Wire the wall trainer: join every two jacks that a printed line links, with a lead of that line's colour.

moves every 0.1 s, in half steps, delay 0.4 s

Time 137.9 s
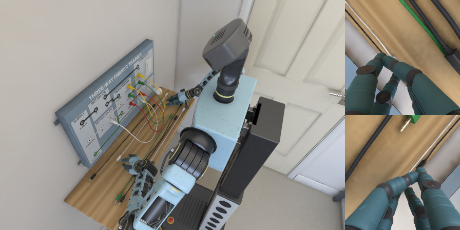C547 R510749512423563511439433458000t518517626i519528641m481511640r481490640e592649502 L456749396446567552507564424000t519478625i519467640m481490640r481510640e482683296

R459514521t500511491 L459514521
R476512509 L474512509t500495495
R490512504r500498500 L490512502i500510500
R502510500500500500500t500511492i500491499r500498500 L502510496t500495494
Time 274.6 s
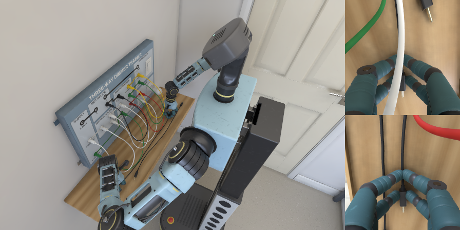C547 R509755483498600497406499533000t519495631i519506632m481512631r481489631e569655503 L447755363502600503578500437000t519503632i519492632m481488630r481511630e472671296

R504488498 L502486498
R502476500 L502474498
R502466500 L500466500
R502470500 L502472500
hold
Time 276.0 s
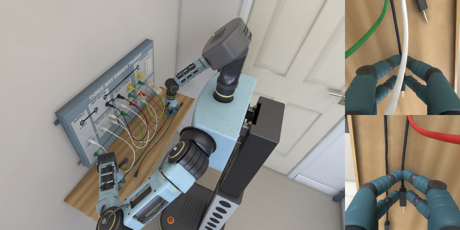C547 R509750483499600497406500533000t519495631i519506632m481512631r481489631e572653504 L447750363502600503578500437000t519503632i519492632m481488630r481511630e472669294

R555468401 L566446420514530504500
R537466381e492504500 L554434415516532504500
R511466370498498500500e460518497 L532428423516534502500
R491466366498494502500e434526494 L512426434516532502500
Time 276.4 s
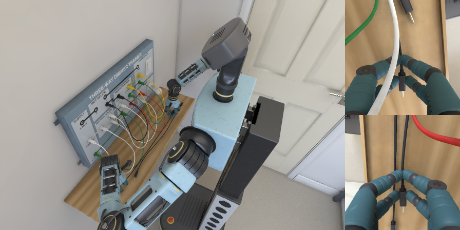C547 R515748478499600497406500533000t519495631i519506632m481512631r481489631e576652504 L453747357501600506574503432000t519503632i519492632m481488630r481511630e476664286

R475464367498490502500e414534488 L495426450516532502500
R465462369498486504500e398536479 L487428464516532502500
R459458371498482506500 L483430478516530504500
R453454375496478508500 L480434489516530504500
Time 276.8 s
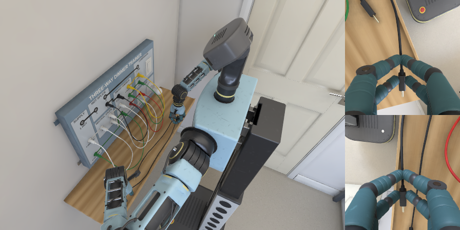C547 R519742458498600497405499532000t519495631i519506632m481512631r481489631e572654503 L460736345501599515560512421000t519503632i519492632m481488630r481511630e484646273

R449448379496474510500 L478436501516528504500
R447442385496470510500 L478436513516530504500
R445436391494466512500e395500447 L477438523514530502500
R445428397494462514500 L477438531514530504500
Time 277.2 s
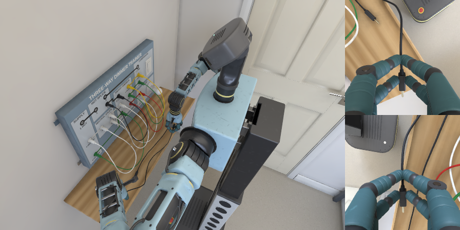C547 R513736439496600497403497524000t519495631i519506632m481512631r481489631e559658501 L458725340502597523546519413000t519503632i519492632m481488630r481511630e489635270

R442420405494458514500 L477440539514528504500
R444414413494456516500 L479440545516528504500
R444408423494454516500t500511495i500481490m500485493r500515493 L481440550516528504500
R444404433494454516500t500504498i500491496m500494498r500506498 L481440550516528504500
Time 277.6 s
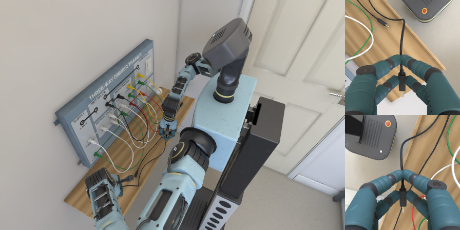C547 R504727419492599493401492507000t519495631i519506632m481512631r481489631e541662493 L454715342504595530530528409000t519503632i519492632m481488630r481511630e492631268

R443402443494454516500t500502498i500493496m500495498r500505498 L479438551514528504500
R443400453494454516500 L479438551514528504500
R441400460494454516500t500503498r500505498 L477436551514528504500
R437398468494454516500i500494497 L479436551514526504500
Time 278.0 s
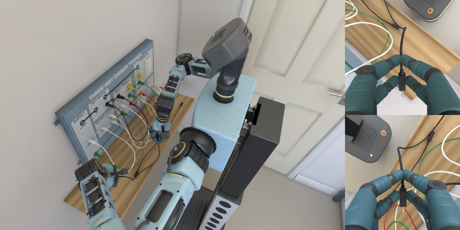C547 R493712404486598488403484482000t519495631i519506632m481512631r481489631e527658485 L450705350507592537515536408000t519502632i519492632m481488630r481511630e489633269

R433400476494454516500 L477432551514526504500
R428402484494454516500 L477430551514526504500
R422406494494454518500t500503498 L475428549514528504500e451530543
R416412502494454518500 L473426551516528504500e449526549
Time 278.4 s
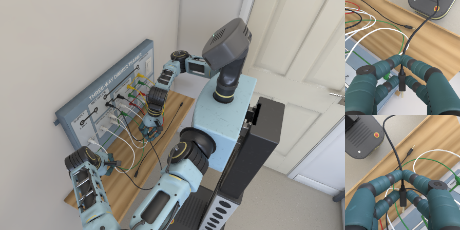C547 R482694396481596479414474455000t519494631i519506632m481513631r481488631e518649478 L445693359513589544497544410000t519502632i519492632m481488630r481511630e483640273

R406420512494454518500t500502499i500495497 L473426553516528504500e447522555
R400432517496456516500 L475426553514528504500
R397448523496458516500 L479432551514524504500
R405464528496464514500 L483442546512522502500
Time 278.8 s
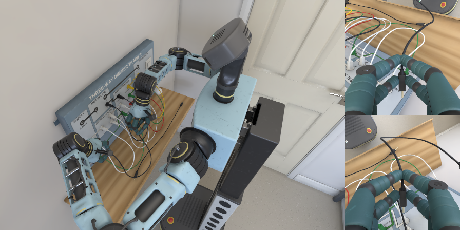C547 R469678393480593471432465436000t519493630i519506631m481513631r481488631e515643475 L440681368518586548482551416000t519502632i519492632m481488630r481511630e475645280

R425478526496472512500 L489458536510516502500
R449490521498482508500 L493472526506510502500
R474496511500490506500 L500484514
hold
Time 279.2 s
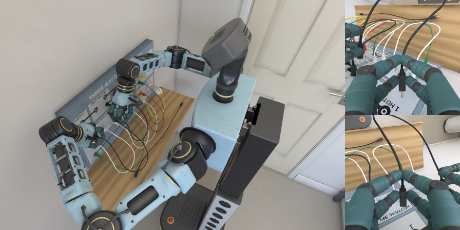C547 R451668396481591463453458422000t519493631i519506631m481513631r481488631e512640471 L436670376524582552469557424000t519502632i519492632m481488630r481511630e467648289

Rt500502499 L504496502
Ri500496498 L504498500500500500500
L502498502
hold
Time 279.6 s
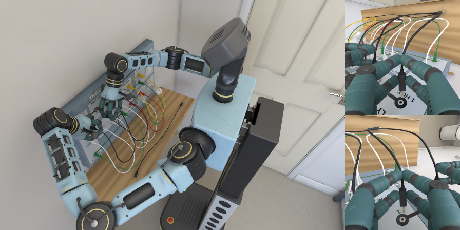C547 R444667399481590461461456419000t519493631i519506631m481513631r481488631e511639468 L435666379526581553465559427000t519502632i519492632m481488630r481511630e464648293

hold
hold
hold
R506498502 L506498502
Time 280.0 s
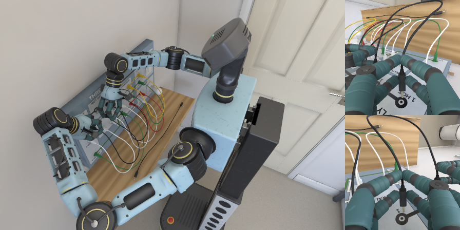C547 R444667399481590461461456419000t519493630i519506631m481513631r481488631e511639468 L435666379526581553465559427000t519502632i519492632m481488630r481511630e464648293

L506498502
hold
hold
hold
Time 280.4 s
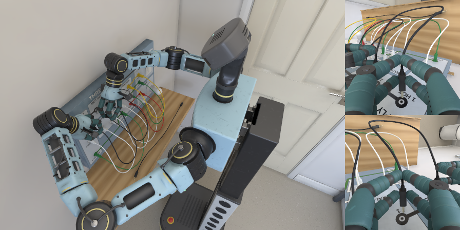C547 R444667399481590461461456419000t519493630i519506631m481513631r481488631e511639469 L435666379526581553465559427000t519502632i519492632m481488630r481511630e464648293

hold
Rt500501499
Ri500496498
hold
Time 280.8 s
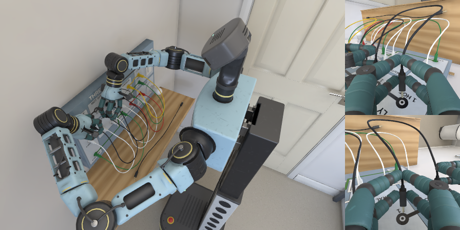C547 R444667399481590461461456419000t519493630i519506631m481513631r481488631e511639469 L435666380526581553465559427000t519502632i519492632m481488630r481511630e464648293

hold
hold
hold
hold
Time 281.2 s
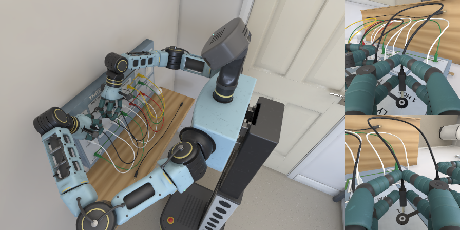C547 R444667399481590461461456419000t519493630i519506631m481513631r481488631e511639469 L435666379526581553465559427000t519502632i519492632m481488630r481511630e464648293

hold
R498494506498500498500 L492500506500504500500
R492492512496502496500 L484500512500506500500
R488492512 L480502513500506500500
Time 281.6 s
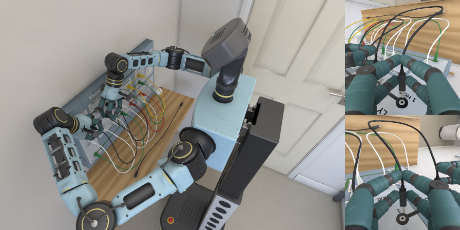C547 R444667399481590461461456419000t519492630i519506631m481513631r481488631e511639469 L435666380526581553465559427000t519502632i519492632m481488630r481511630e464648293

R486498510498502496500e496488492 L486502514
R490500506e496490492 L492502510
R494502504500500500500 L496502506500500502500
R496498504502502504500 L496498504502498504500
